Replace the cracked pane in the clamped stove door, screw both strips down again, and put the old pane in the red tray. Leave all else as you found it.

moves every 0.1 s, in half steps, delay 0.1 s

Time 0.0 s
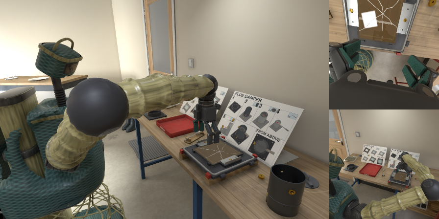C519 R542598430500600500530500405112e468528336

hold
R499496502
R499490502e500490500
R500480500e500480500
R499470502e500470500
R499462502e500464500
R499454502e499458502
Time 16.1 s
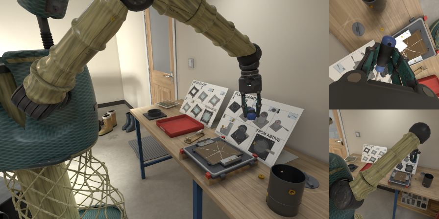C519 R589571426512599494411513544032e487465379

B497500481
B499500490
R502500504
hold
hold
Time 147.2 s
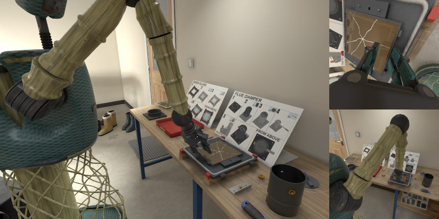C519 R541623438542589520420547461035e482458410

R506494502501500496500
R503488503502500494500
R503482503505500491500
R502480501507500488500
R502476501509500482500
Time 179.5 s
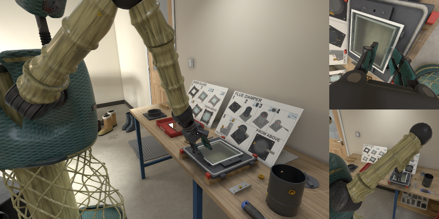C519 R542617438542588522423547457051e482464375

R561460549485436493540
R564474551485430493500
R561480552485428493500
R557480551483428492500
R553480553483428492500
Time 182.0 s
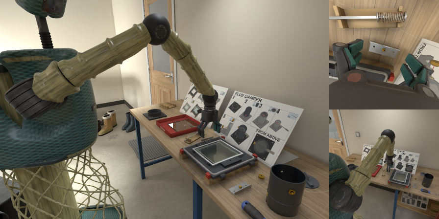C519 R562629497500600500590500543103e495486446

hold
R500504500
R497518500
R496536502
R497542503
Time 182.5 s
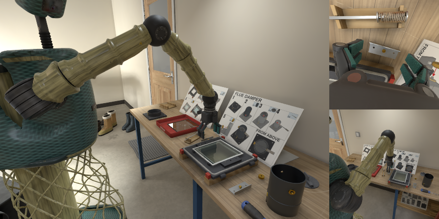C519 R562631497500600500590500543103e495487446

R499536504
R497528503
R499522502
hold
R500504500
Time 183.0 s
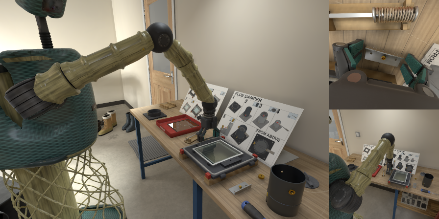C519 R562640498500600500590500543103e497494448

hold
R497500500500500500481
hold
R500500500
hold
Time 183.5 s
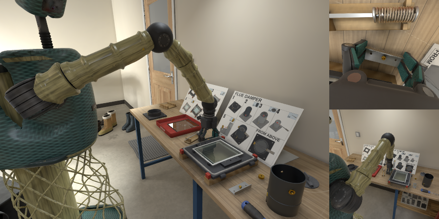C519 R562640498500600500590500543090e497494448

hold
R500502500500500500494
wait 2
R500482500
R500460500
R497432495
R493412487
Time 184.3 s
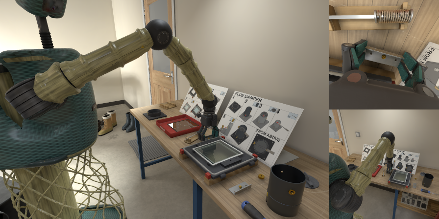C519 R562634498500600500590500543090e496491448

R491400480
R486396473
R482396465
R477404456e460422460
R468446438
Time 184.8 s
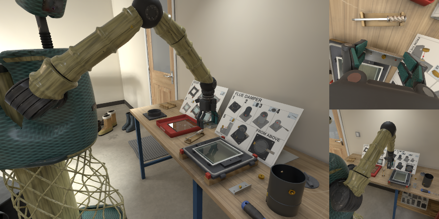C519 R558608491501600501590499543090e488471439

R460494425499498502500
R460536425
R469556437
R480558464
R492544488
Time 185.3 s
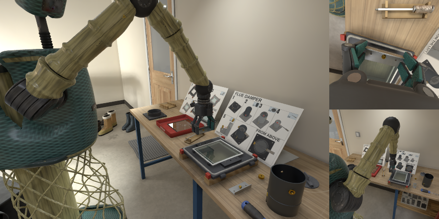C519 R548612473500600500590500544090e484462429

R497524500
hold
R500498500
hold
hold
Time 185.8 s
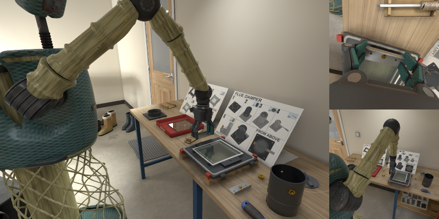C519 R548616473500600500590500544090e486465430

hold
R506512489500502500500
R511522480
R512526479
R510524485
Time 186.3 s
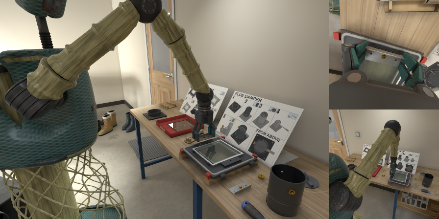C519 R549620470500600500590500543090e488467429

R503518493
R500514500
R499514502
R499514502
R500508500
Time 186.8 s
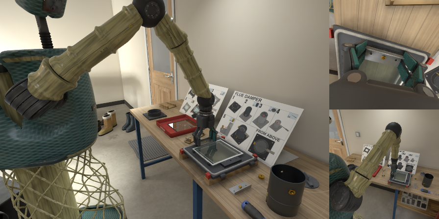C519 R550625469500600500590500543090e490471429

hold
hold
hold
hold
R500500500500500500514
hold
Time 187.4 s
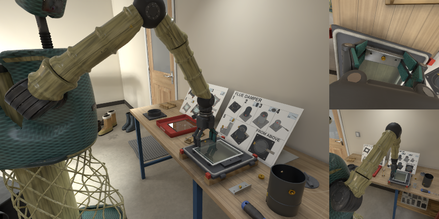C519 R550625469500600500590500543090e491472429

hold
hold
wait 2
R499476502
R501452498500504500500
R514430486500516500500
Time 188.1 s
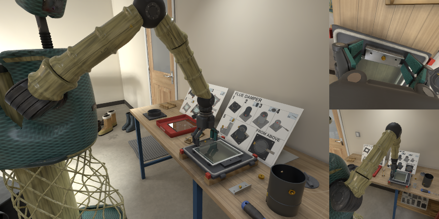C519 R550624469500600500590500543104e490470428

R528424471500532500500
R549436455500552500500
R564454439500568500500
R568470431500578500500
R568480429500580500500
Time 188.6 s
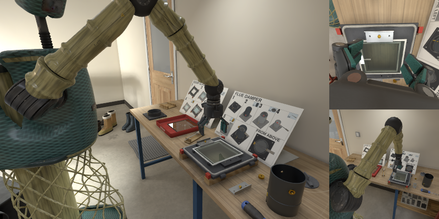C519 R560607459500600500600500507104e485462424

R562488429500580500500
R555490431498582499500
R548494434498582499500
R541494433498580499500e508516519
R534496432498580499500e507514521
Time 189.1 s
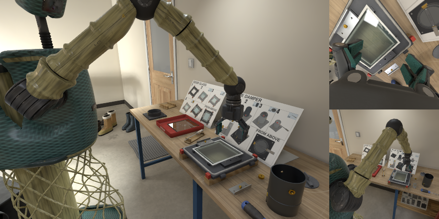C519 R576604440500600500576500435104e487466425

R526498436498580499500
R517500437500582500500
R509504438500582500500
R500506439498580499500
R492510440498580499500
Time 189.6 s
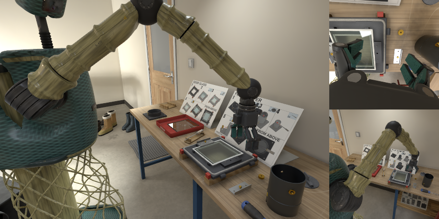C519 R582604422500600501509501400104e489469428

R486516440498580499500
R481526441500580500500
R475546444500578500500e511526519
R473564447498574499500
R475576457498562499500
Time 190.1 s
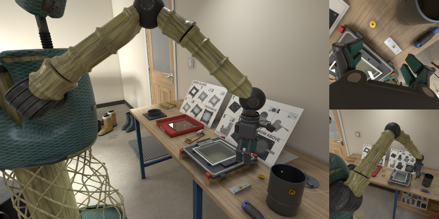C519 R578610406500600501438501422104e491473432

R480576464500550500500
R483564473500536500500
R488544483500524500500
R493520492498512499500
R498504499498504499500
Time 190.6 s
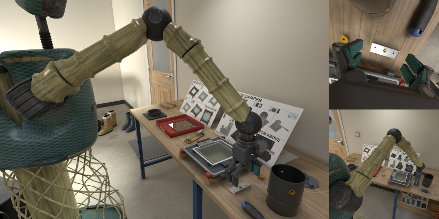C519 R572628397500600501411500455104e496483432

hold
hold
R499520502
R497538503500498500500
R497544503
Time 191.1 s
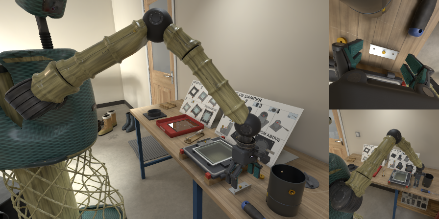C519 R572630397500600500410500457104e497485432

R497538503
R497530503
R497522503
R499512502
hold
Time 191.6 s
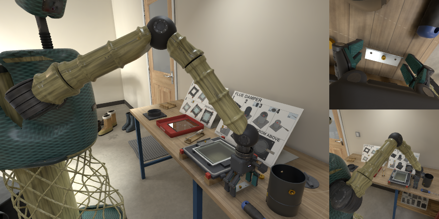C519 R572640398500600500410500456104e500491431

hold
R500498500500500500480
hold
hold
hold
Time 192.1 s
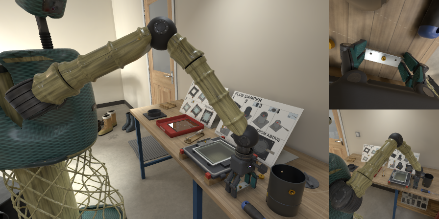C519 R572640398500600500410500456090e500491431

hold
hold
R502482501
R500462503
R501434506
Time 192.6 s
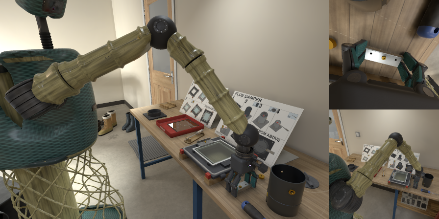C519 R572638398500600500410500456090e500490431

R498416512e473450524
R501402518
R501398524
R502398530
R502406540
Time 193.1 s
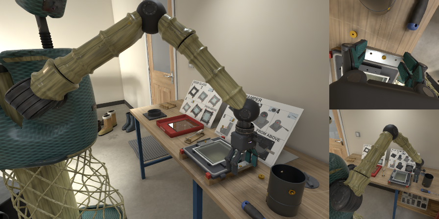C519 R572614402501600500410501456090e492476437

R501444560e470468525
R503490577e486490517
R505534573e505510504
R505558561e519526502
R501558534
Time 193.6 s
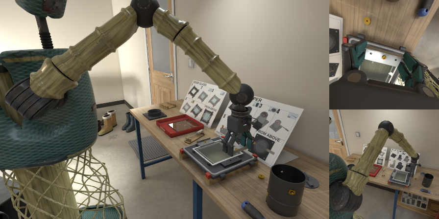C519 R573609419500600499410500456090e486470443

R500544513
R499522502
R500506500
hold
hold
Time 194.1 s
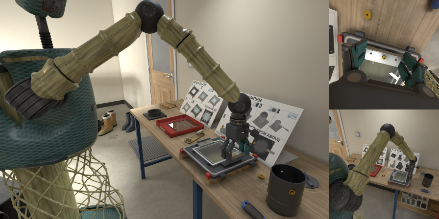C519 R573617422500600500410500456090e489475443

R491510511
R485522519
R484526520
R490520515
R495516506
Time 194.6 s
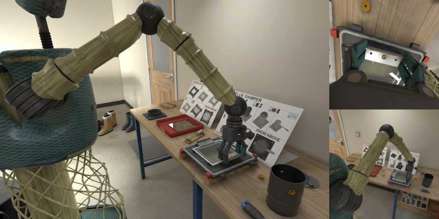C519 R571622426500600500410500456090e490476445

R499514502
R500514500
R500512500
hold
R500502500
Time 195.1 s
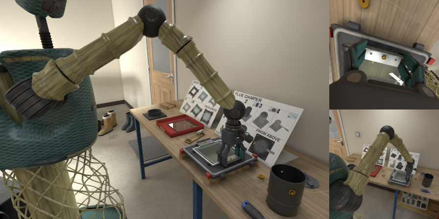C519 R571625426500600500410500456090e491479445

hold
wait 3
R498498499
hold
hold
hold
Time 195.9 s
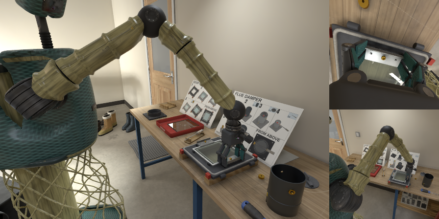C519 R570626426500600500410500456090e491479445

R500500500500500500514
hold
hold
hold
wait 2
R497476500
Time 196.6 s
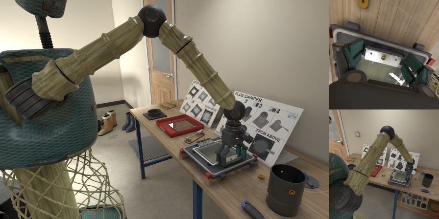C519 R571626426500600500410500456104e491479445

R496450499500496500460
R483430492500476500460
R468428482500454500460
R456444472500434500472
R451464466499422502500
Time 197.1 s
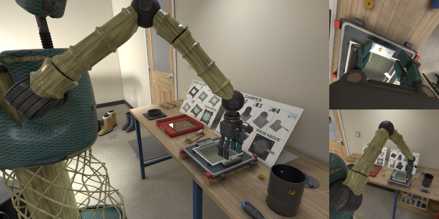C519 R567613424501600500419501441063e485468441

R452476464500416503500
R456478462500414503500
R461480459500416500500
R467482455500416500500
R478486451499416502500
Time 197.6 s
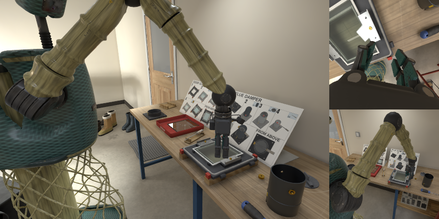C519 R555605414501600500484500401055e479454419

R487490449499416502500
R495498445500416500500
R505504440500416500500
R516510436500416500500
R524516435499416502500
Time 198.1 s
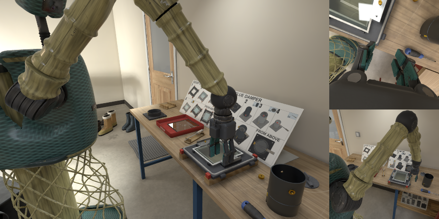C519 R552604399501600501560500420055e476452392

R532524431499416502500
R540530427500416500500
R547540425500416500500
R551546423498418499500
R550550428500422497500
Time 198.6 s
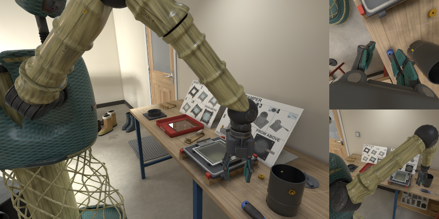C519 R561611380500600501599501487055e479467363

R547548435501430498500
R537540450500448500500
R525528469498466499500
R513512487500482497500
hold
